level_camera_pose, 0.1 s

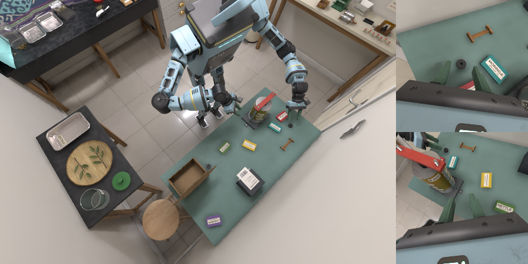R 224 947 504, 63 77 -12, -19 1 -98, 34. L 625 1104 529, 2 73 -68, -100 -1 -3, 50. Base. Camera 1168, -2 93 37, 100 2 0
R556737376563577488481501402034 L656776382502573432400499497050 B500500500

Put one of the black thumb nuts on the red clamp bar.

L656780380
